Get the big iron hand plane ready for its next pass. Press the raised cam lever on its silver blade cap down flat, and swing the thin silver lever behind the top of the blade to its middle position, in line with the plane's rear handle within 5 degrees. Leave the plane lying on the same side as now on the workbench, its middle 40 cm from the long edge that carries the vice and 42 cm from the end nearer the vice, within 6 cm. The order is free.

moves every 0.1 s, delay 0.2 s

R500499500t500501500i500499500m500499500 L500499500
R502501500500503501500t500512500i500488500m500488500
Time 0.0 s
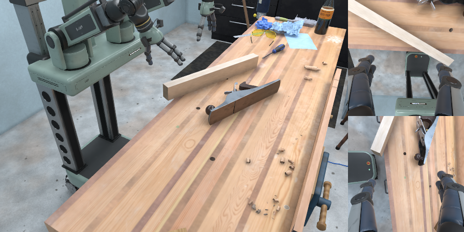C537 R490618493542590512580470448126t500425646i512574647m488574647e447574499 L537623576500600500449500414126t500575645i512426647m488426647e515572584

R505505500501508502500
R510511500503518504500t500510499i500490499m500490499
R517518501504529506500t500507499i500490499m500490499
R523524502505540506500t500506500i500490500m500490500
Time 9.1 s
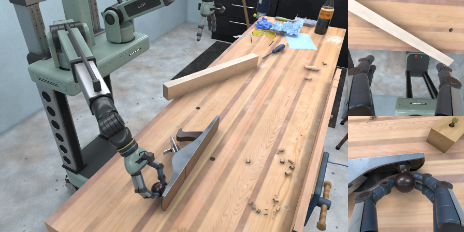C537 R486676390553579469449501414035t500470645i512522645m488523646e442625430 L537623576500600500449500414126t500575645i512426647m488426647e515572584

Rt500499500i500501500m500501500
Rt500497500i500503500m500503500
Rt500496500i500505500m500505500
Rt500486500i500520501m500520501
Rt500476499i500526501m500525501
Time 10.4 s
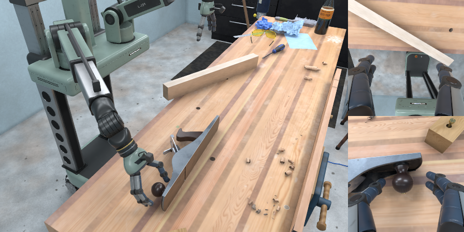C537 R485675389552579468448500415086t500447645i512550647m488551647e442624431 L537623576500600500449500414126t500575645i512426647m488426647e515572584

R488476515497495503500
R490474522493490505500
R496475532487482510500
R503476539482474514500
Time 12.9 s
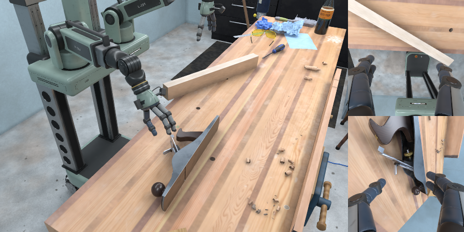C537 R489657435543580458557440444086t500448645i512551647m488551647e446609478 L537623576500600500449500414126t500575645i512426647m488426647e515572584

R515526485
R516519483
R515511482
R513506483
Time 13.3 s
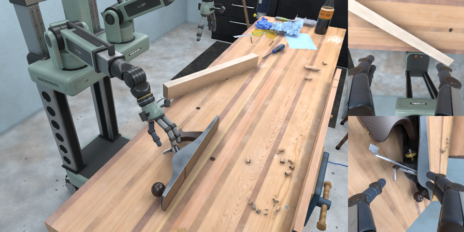C537 R494666430543580458557440444086t500448645i512551647m488551647e451616474 L537623576500600500449500414126t500575645i512426647m488426647e515572584

R512502484
R511500486
R511499487
R511499490t500502501
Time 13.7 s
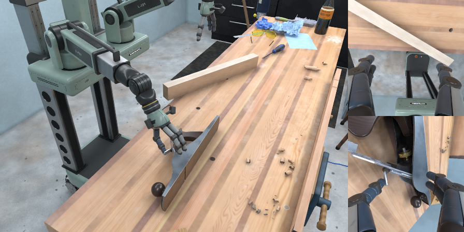C537 R498668424543580458557440444087t500446645i512551647m488551647e455618468 L537623576500600500449500414126t500575645i512426647m488426647e515572584

R510499493
R508499496t500504501
R506499497
Rt500503500
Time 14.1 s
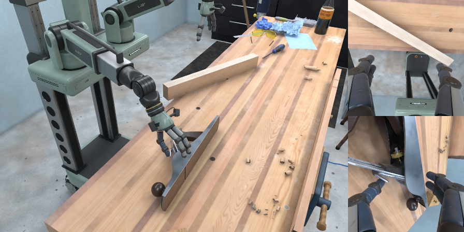C537 R501668421543580458557440444087t500446646i512551647m488551647e458618465 L537623576500600500449500414126t500575645i512426647m488426647e515572584

Rt500500499
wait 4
R500500501
hold
hold
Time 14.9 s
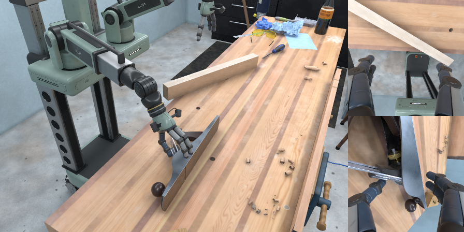C537 R502668421543580458557440444085t500448645i512551647m488551647e459618465 L537623576500600500449500414126t500575645i512426647m488426647e515572584

R501499501t500500501
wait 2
R497497503
R493495507
R486490514
R482485522
R483479530
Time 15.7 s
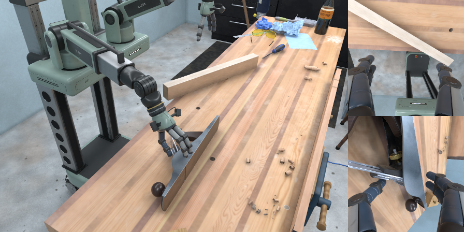C537 R501667422543580458557440444086t500448646i512551647m488551647e457617467 L537623576500600500449500414126t500575645i512426647m488426647e515572584

R489476536
R500476539
R509480538
R518488532
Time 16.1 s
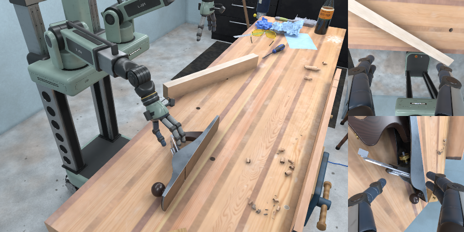C537 R496660433543580458557440444085t500448646i512551647m488551647e452611478 L537623576500600500449500414126t500575645i512426647m488426647e515572584

R522497525
R520506516
R514512508
R507514503
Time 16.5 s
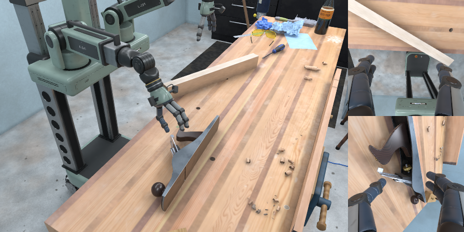C537 R501657443543580458557440444085t500448646i512551647m488551647e457609485 L537623576500600500449500414126t500575645i512426647m488426647e515572584

R503514501
R501512500
R501511500
R500509500
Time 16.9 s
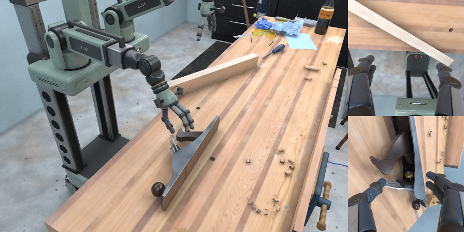C537 R504662445543580458557440444085t500448646i512551647m488551647e458613486 L537623576500600500449500414126t500575645i512426647m488426647e515572584

R500507500t500500499
hold
Rt500499499
hold
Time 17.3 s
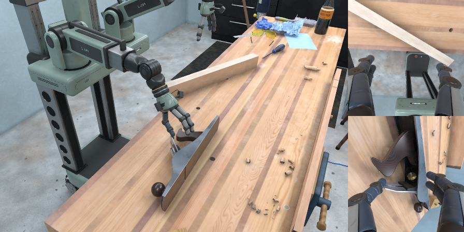C537 R504665445543580458557440444085t500448646i512551647m488551647e459615486 L537623576500600500449500414126t500575645i512426647m488426647e515572584

hold
R499497501t500499500
R498494501
R496488502
R493482503
R489474503
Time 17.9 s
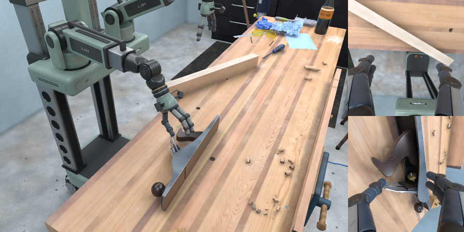C537 R504664445543580458557440444086t500448645i512551647m488551647e458614486 L537623576500600500449500414126t500575645i512426647m488426647e515572584

R485468502
R480461500
R476458498
R475458497
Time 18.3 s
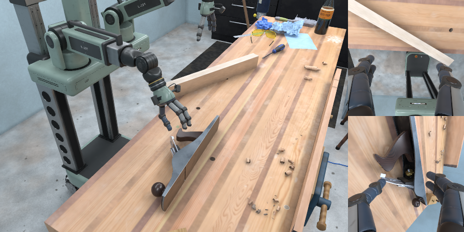C537 R500655446543580458557440444086t500448645i512551647m488551647e454606487 L537623576500600500449500414126t500575645i512426647m488426647e515572584

R476462496
R482471496
R487480498
R493489499
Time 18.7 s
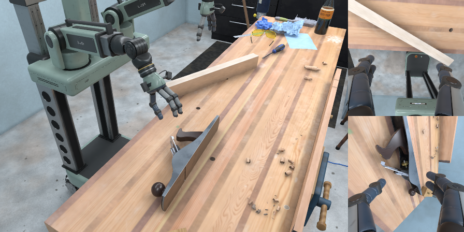C537 R492642445543580458557440444086t500448645i512551647m488551647e447596487 L537623576500600500449500414126t500575645i512426647m488426647e515572584

hold
hold
hold
hold
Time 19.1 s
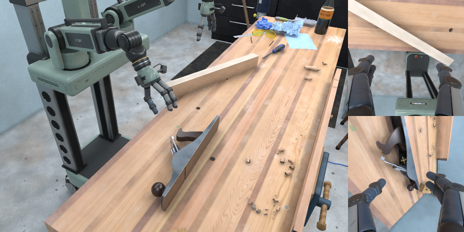C537 R489638444543580458557440444086t500448645i512551647m488551647e445594487 L537623576500600500449500414126t500575645i512426647m488426647e515572584

hold
hold
hold
hold
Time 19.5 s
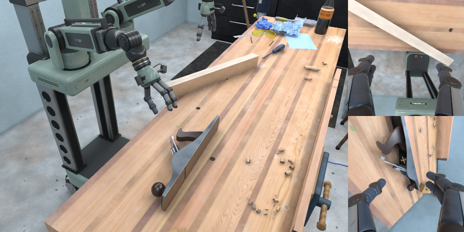C537 R489638444543580458557440444086t500448645i512551647m488551647e445594487 L537623576500600500449500414126t500575645i512426647m488426647e515572584

hold
hold
hold
hold
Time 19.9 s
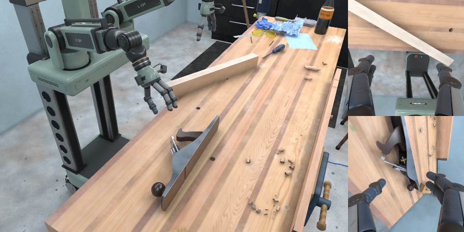C537 R489638444543580458557440444086t500448645i512551647m488551647e445594487 L537623576500600500449500414126t500575645i512426647m488426647e515572584

done
